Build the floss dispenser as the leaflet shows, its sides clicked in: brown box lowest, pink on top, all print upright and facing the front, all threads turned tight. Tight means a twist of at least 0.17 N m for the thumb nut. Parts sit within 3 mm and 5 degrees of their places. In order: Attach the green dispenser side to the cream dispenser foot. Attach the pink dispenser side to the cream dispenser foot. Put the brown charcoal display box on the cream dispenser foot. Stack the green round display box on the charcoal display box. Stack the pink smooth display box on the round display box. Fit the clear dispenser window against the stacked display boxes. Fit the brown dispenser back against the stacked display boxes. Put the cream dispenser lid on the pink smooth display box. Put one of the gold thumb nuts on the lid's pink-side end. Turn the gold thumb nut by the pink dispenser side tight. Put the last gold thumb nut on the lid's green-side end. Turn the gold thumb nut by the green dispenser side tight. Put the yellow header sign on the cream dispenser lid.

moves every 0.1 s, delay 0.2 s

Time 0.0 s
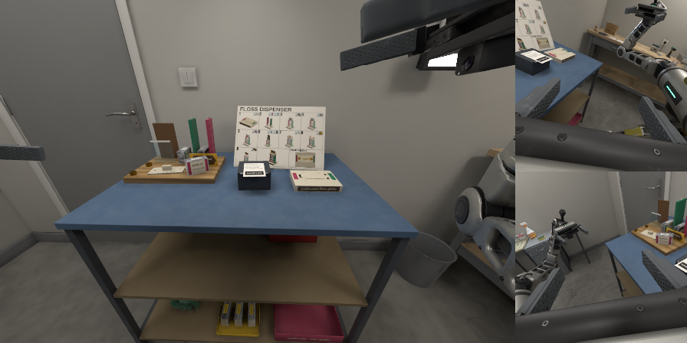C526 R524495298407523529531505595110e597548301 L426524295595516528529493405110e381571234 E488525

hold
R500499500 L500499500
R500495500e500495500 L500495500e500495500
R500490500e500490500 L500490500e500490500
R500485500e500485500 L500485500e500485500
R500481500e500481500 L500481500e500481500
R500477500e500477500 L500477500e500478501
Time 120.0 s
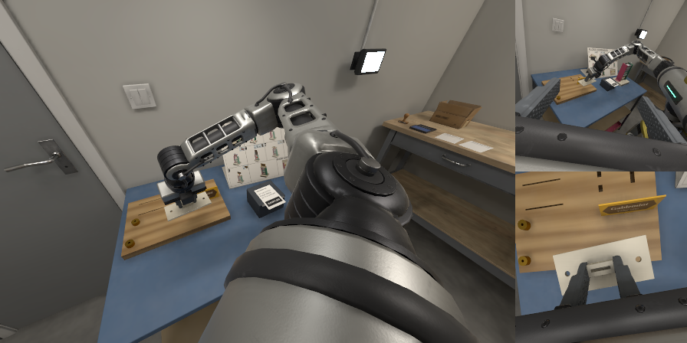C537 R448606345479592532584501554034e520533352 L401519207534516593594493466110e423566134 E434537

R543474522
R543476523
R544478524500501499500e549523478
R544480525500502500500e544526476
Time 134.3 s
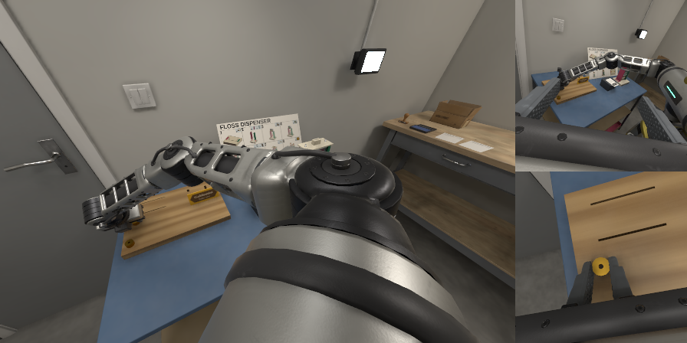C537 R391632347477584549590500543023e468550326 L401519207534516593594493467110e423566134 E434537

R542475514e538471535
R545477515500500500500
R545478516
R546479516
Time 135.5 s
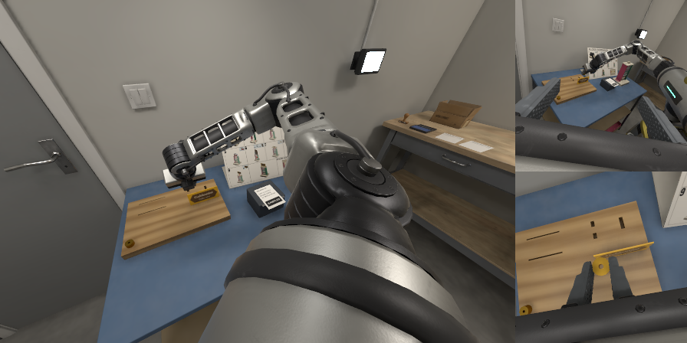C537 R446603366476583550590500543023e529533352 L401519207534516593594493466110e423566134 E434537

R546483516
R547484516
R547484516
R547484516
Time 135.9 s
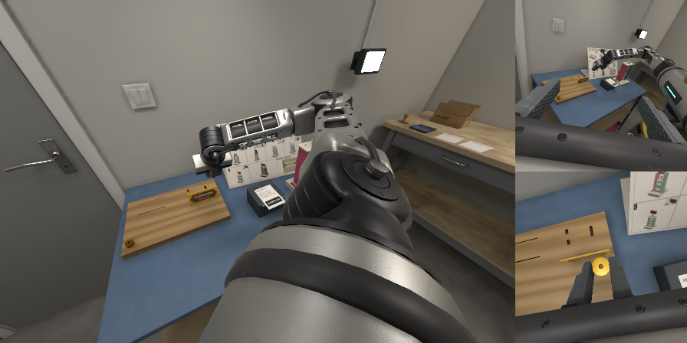C537 R464597372476583550590500543023e548538347 L401519207534516593594493466110e423566134 E434537

R547485517
R547485517e534518470
R548486516
R548486516
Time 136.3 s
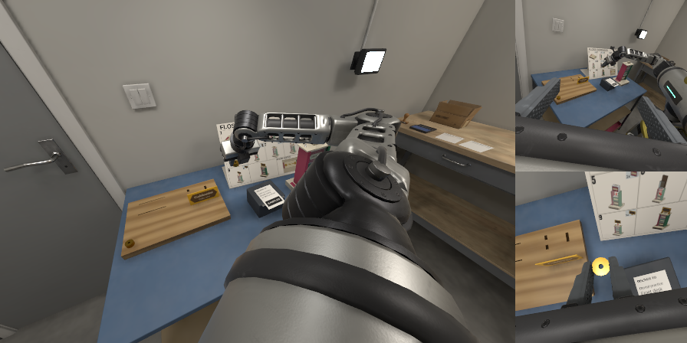C537 R485590379476583550590501543023e569545335 L401519207534516593594493466110e423566134 E434537

R548487516
R548487516e518509474
R548488517e514509477
R548488517e511506481
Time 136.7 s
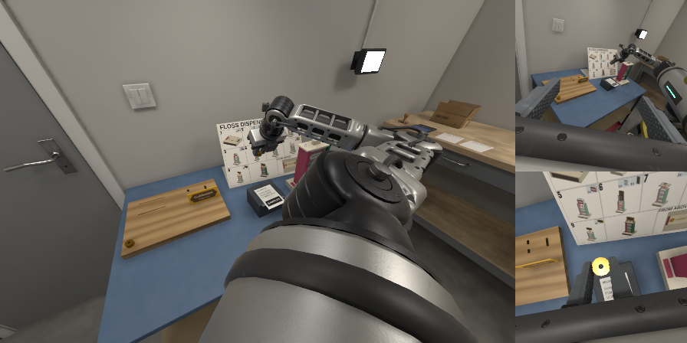C537 R509583386476583550590500543023e582551319 L401519207534516593594493466110e422566134 E434537

R548489517e510502483
R548490516e507503486
R548491516
R546492516
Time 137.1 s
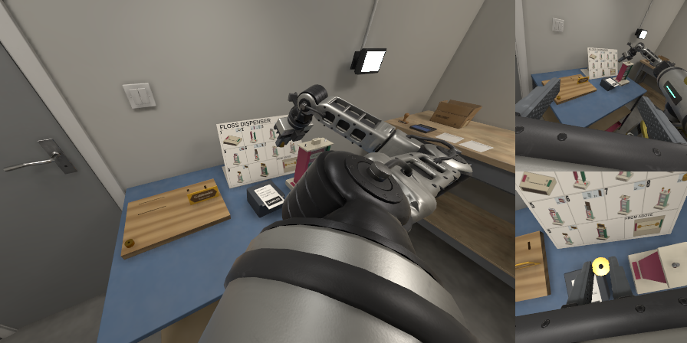C537 R530577394476583550590500543023e587553312 L401519207534516593594493467110e422565134 E434537

R537495512500500499500
R525498508499500498500
R512500504
R503500502
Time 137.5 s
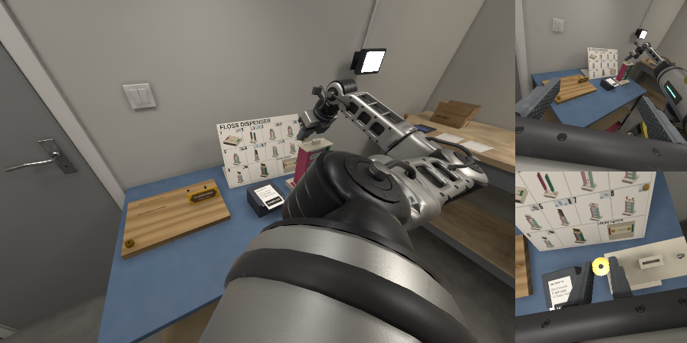C537 R546575399476583550590500543023e588553309 L401519207534516593594493467110e422566134 E434537

hold
hold
R501505498e500505498
R502511497e500508496
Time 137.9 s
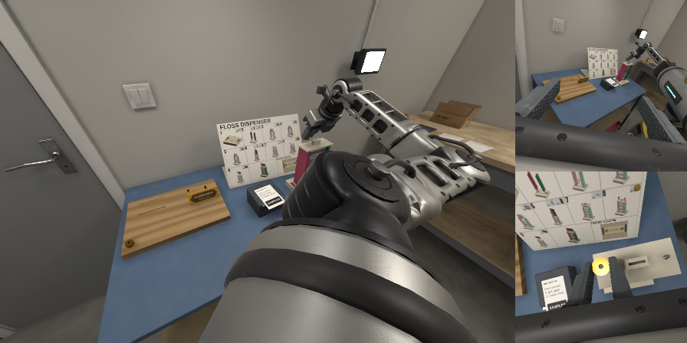C537 R550575400477584549590499543023e588552310 L401519207534516593594493467110e423566134 E434537

R501511499
R500508500
R500506500
R500505500
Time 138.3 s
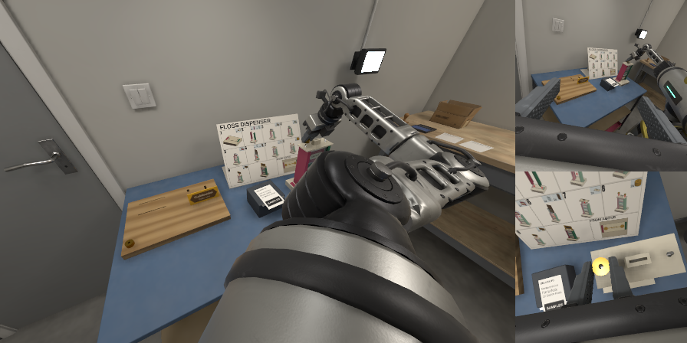C537 R550579399477584549590499543023e588554309 L401519207534516593594493467110e422566134 E434537

R500505500
R501505500
R501506500
R500506501
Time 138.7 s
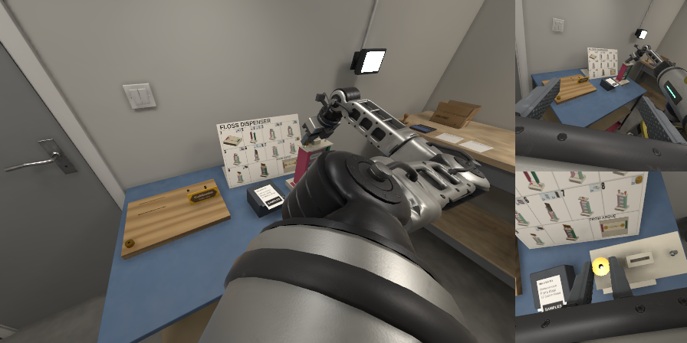C537 R550581399477584549590500543023e588555308 L401519207534516593594493467110e423566134 E434537

hold
R501502501
hold
hold
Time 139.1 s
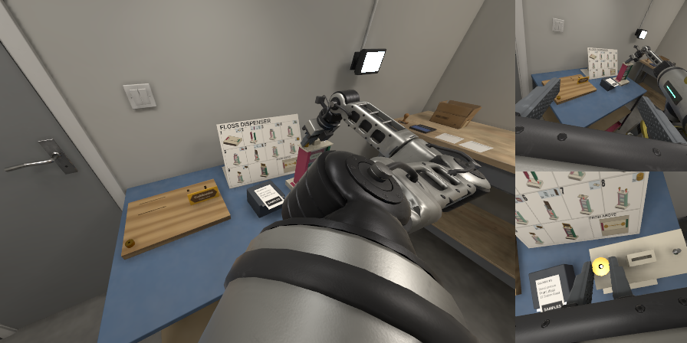C537 R550582399477584549590500543023e588555308 L401519207534516593594493467110e423566134 E434537

R501502501500501499515
hold
hold
hold
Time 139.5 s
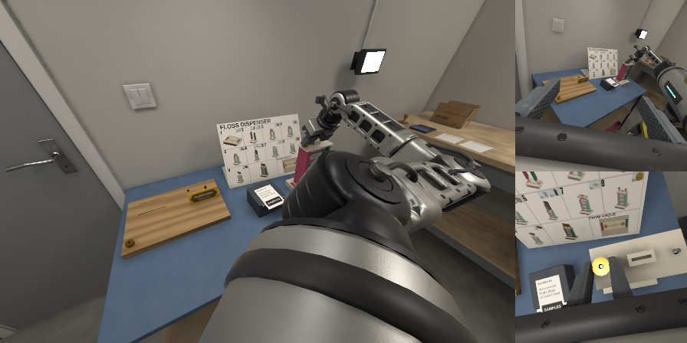C537 R550583399477584549590499543036e588555308 L401519207534516593594493467110e423566134 E434537

R499499500499499499500
R499500500496497498500
R499501499493495496500
R500502499490494493500
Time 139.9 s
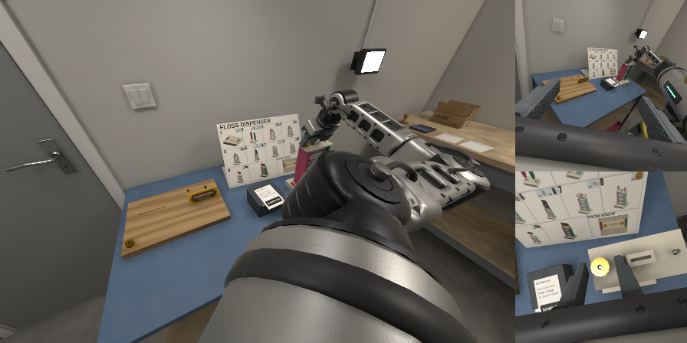C537 R550583400478585547590499544038e588555308 L401519207534516593594493467110e422566134 E434537

R500502499488493492500
R499502500487492491500
R500502500487492491500
R500501499487493491500e485489523
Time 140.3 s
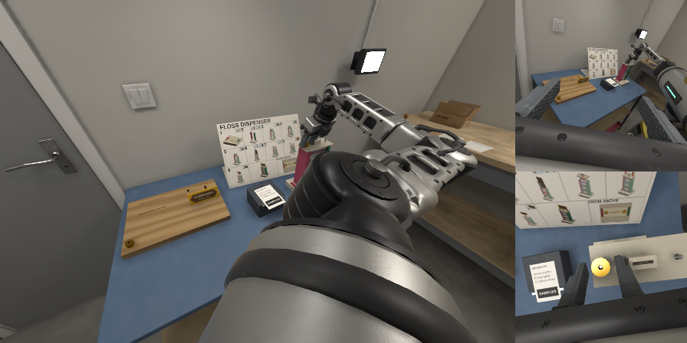C537 R550584399484595529584498554038e584547318 L401519207534516593594493467110e422566134 E434537

R500501499488493492500
R500501499488492492500
R501501499489493492500
R500500500492495494500
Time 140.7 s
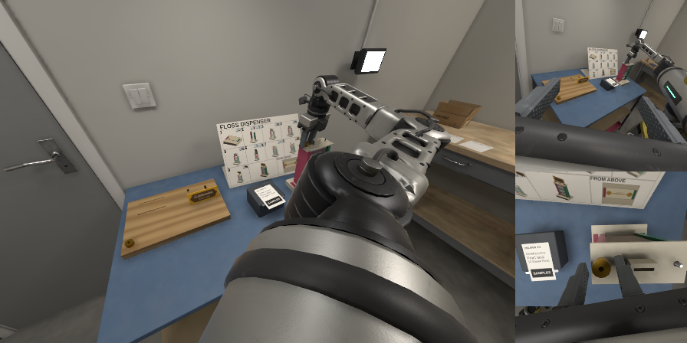C537 R550584399493599511578499562038e580543325 L401519207534516593594493467110e422565134 E434537

R500500500495497496500
hold
hold
hold
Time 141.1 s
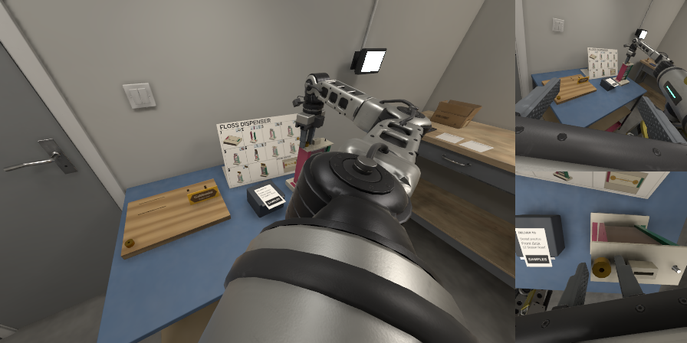C537 R550584399500600500574500568038e574540331 L401519207534516593594493467110e422565134 E434537

hold
R500500500500482500496
R500500500500464500500
R500500500500457500500e500500500
R500500500500456500500
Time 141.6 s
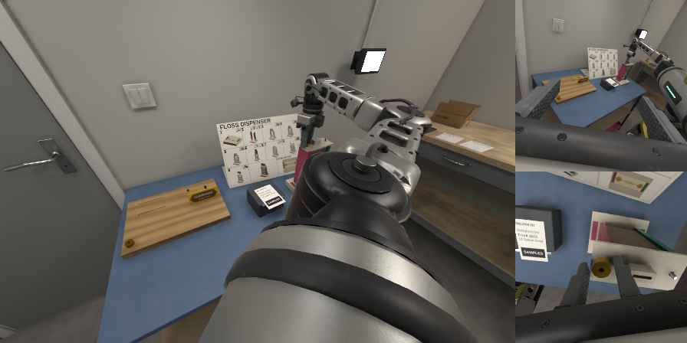C537 R550584399501600500553500585034e574539331 L401519207534516593594493467110e422565134 E434537

R500500500499456500500
R500500500499457500500e498501502
R500500501500457500500
R500500500500459500500
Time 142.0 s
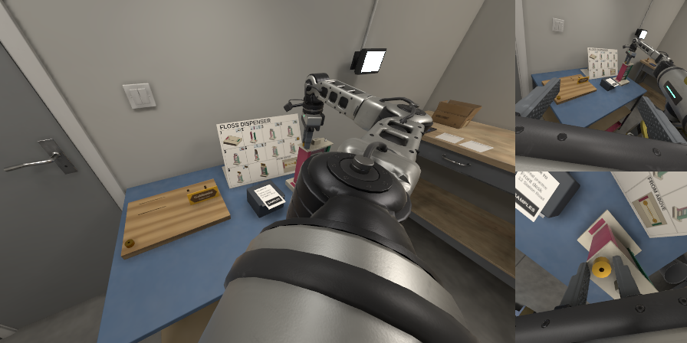C537 R550584399501600500491500600034e574539332 L401519207534516593594493467110e423566134 E434537

R500500500500475500500
R500500500500491501500
hold
R500500500500500500487
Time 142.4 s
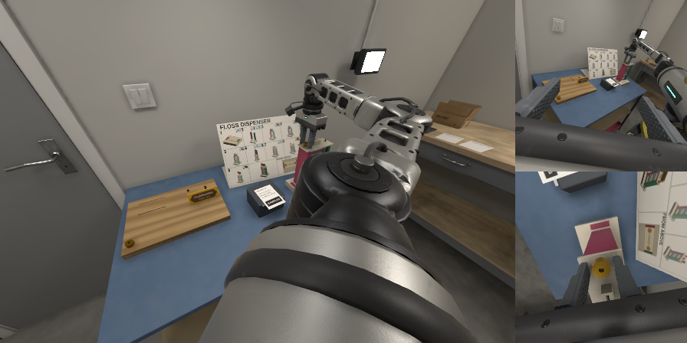C537 R550584399500600500454500589034e574539331 L401519207534516593594493467110e423566134 E434537

hold
hold
R500500500500501500496
R500500500500504500500
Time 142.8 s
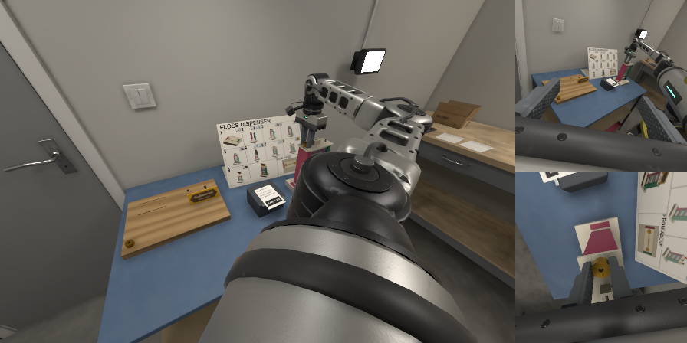C537 R550584399500600500453500588023e574539331 L401519207534516593594493467110e423566134 E434537

R500500500500523500500e499503501
R500500500500544500500
R500500500500553500500
R500500500500555500500e500503499
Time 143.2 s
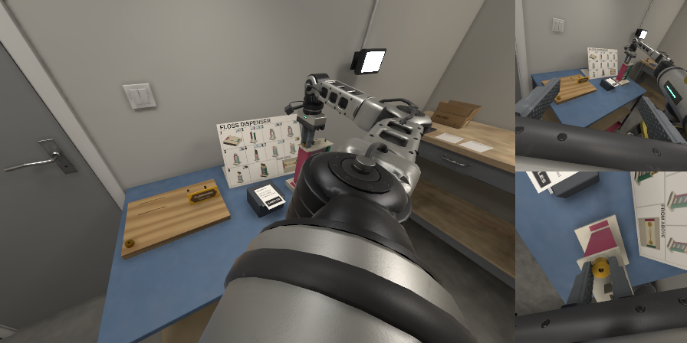C537 R550584399500600500486500599023e574539331 L401519207534516593594493467110e423566134 E434537

R500500500500555500500
R500500500500555500500
R500500500500555500500e500503499
R500500500500556500500
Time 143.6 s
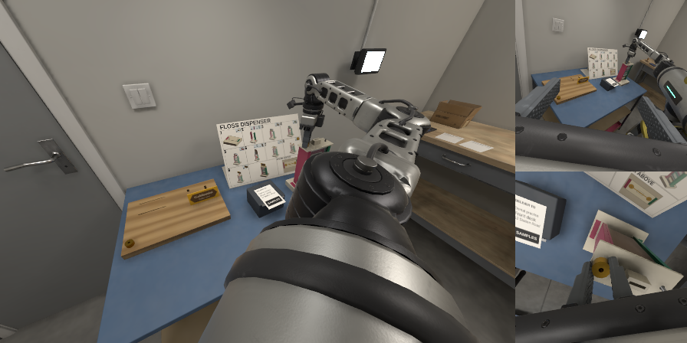C537 R550584399500600500563500578023e574539331 L401519207534516593594493467110e422566134 E434537

R500500500500556500500
R500500500500555500500e500500500
R500500500500555500500
R500500500500555499500e499504500
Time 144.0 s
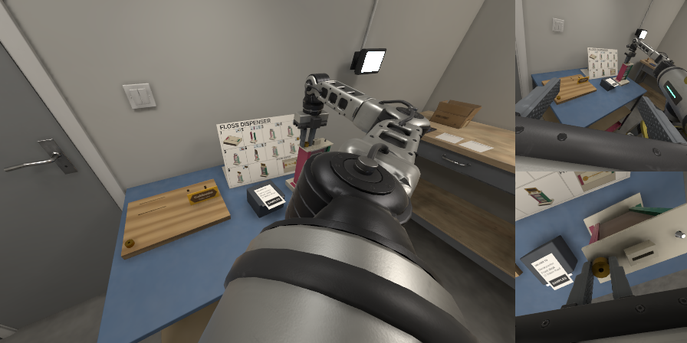C537 R550584399500600500600500506023e574540331 L401519207534516593594493467110e422566134 E434537

R500500500500555499500
R500500500500555500500
R500500500500555500500e499502501
R500499500500556500500
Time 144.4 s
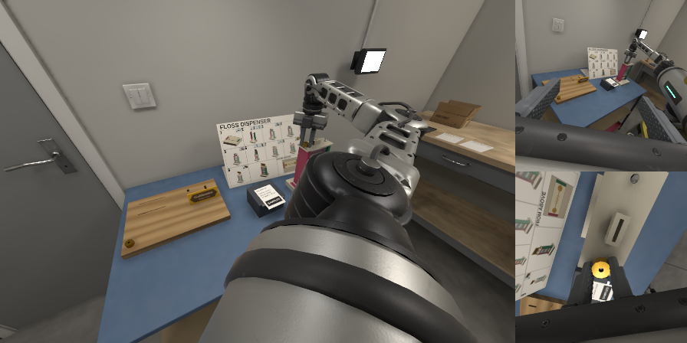C537 R550584399500600500579500439023e574541332 L401519207534516593594493467110e422565134 E434537

R500499500500556500500e500503499
R500499500500555500500
R500499500500555499500e499503500
R500499500500555499500
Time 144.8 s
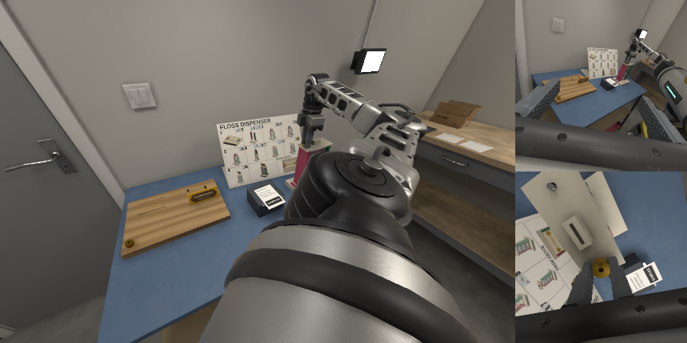C537 R550584399500600500498500400023e573542332 L401519207534516593594493467110e422566134 E434537

R500499500500555500500
R500499500500552500510e499503500
R500499500500533500500
hold
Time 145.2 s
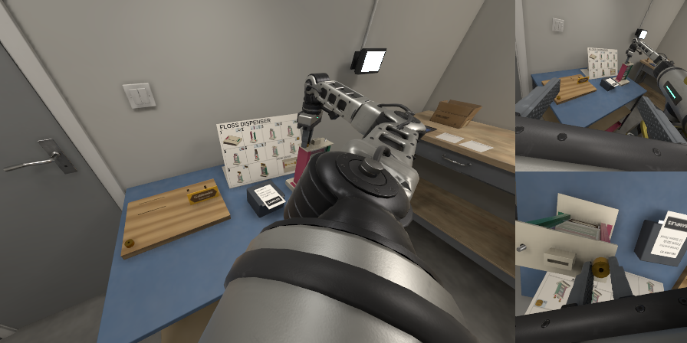C537 R550584399500600500432500426023e573542332 L401519207534516593594493467110e422565134 E434537

hold
R500501500500496500500
R500500500500477500500
R500500500500456500500
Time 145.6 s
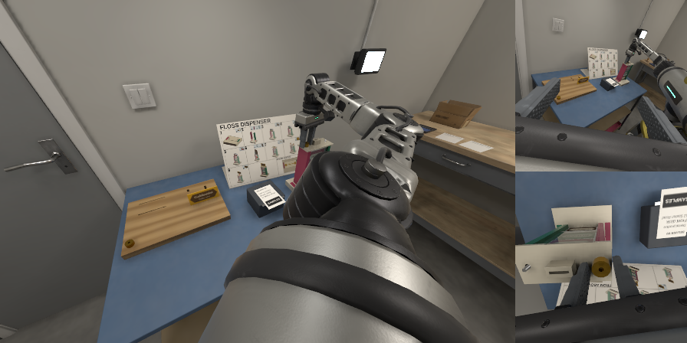C537 R550584399500600500421500439033e573543332 L401519207534516593594493467110e423566134 E434537

R500500500500446500500e501498499
R500500500500445500500
R500500500500445500500e501501498
R500500500500444500500
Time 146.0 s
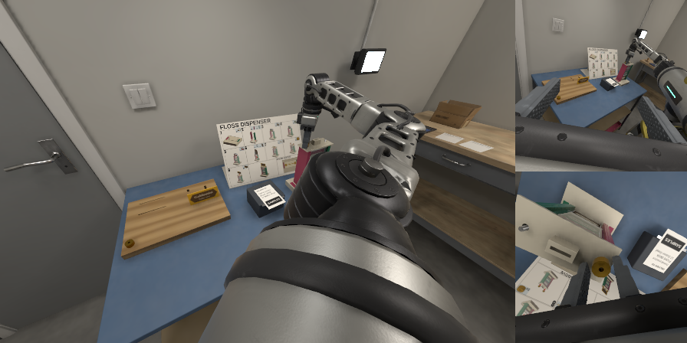C537 R550584399500600500472500404033e573542332 L401519207534516593594493467110e423566134 E434537

R500500500500444500500
R500500500500445500500e500500500
R500500500500445500500
R500500500500444500500
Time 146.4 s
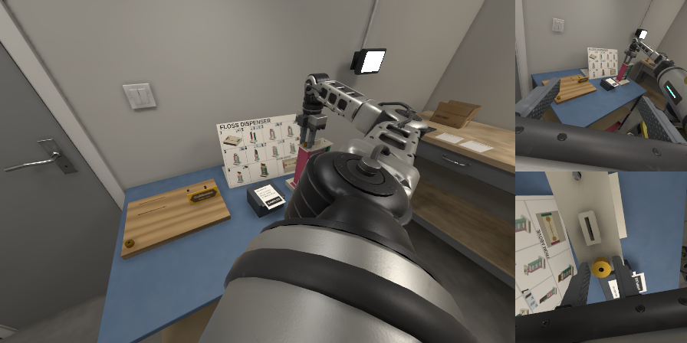C537 R550584399500600500552500415033e574541332 L401519207534516593594493467110e423566134 E434537

R500500500500444500500e500497501
R500500500500445500500
R500500500500445500500e500501500
R500500500500444500500
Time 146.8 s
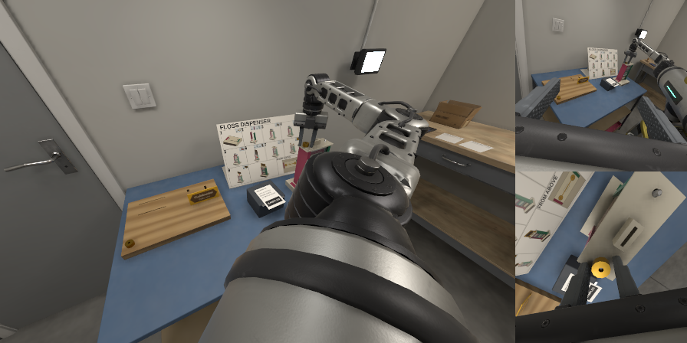C537 R550584399500600500598500481033e574541332 L401519207534516593594493467110e423566134 E434537

R500500500500444500500
R500500500500444500500e500500500
R500500500500445500500
R500500500500445500500
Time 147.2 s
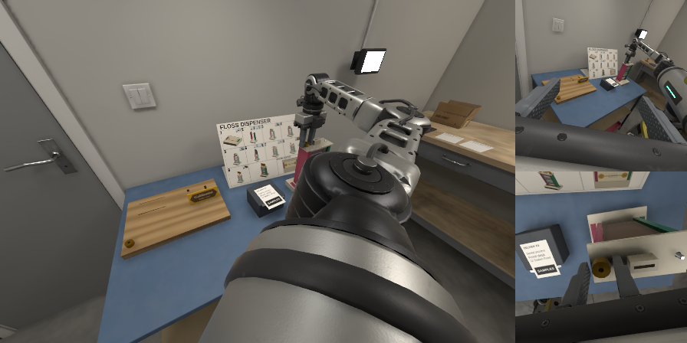C537 R550584399500600500580500560033e574540331 L401519207534516593594493467110e422566134 E434537

R500500500500444500500e500499500
R500500500500444500500
R500500500499445500500
R500500500499445499500e499499500
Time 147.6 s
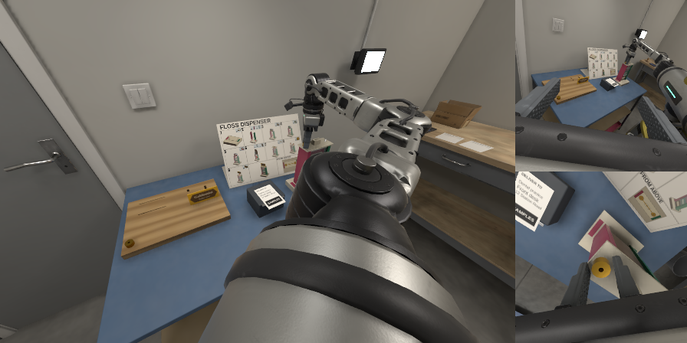C537 R550584399500600500499500600033e574539331 L401519207534516593594493467110e422566134 E434537

R500500500500444500500
R500500500500444500500
R500500500500445500500e500500500
R500500500500445500500
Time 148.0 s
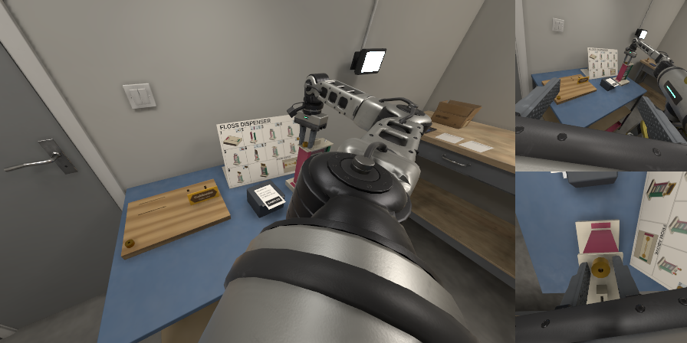C537 R550585399500600500432500574033e574539331 L401519207534516593594493467110e423566134 E434537

R500500500500444500500
R500500500499448500500e499500500
R500500500499468500500
R500500500500488500500
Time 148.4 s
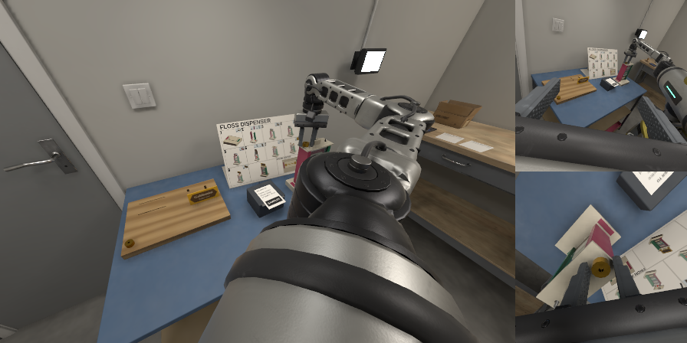C537 R550584399500600500400500500033e574538331 L401519207534516593594493466110e422566134 E434537

hold
hold
R500500500500501500487
hold
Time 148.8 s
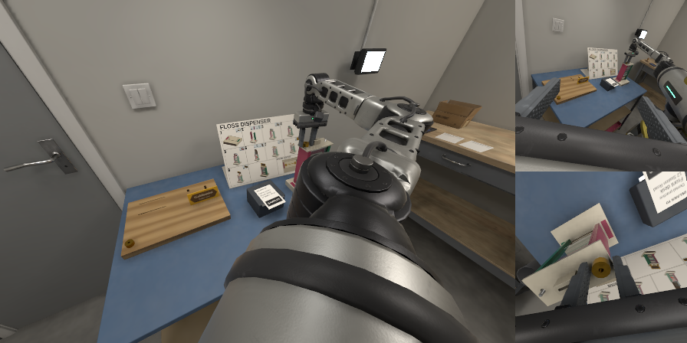C537 R550584399500600500402500480033e574538331 L401519207534516593594493467110e422566134 E434537

hold
hold
R500500500500504500500
R500500500500523500495
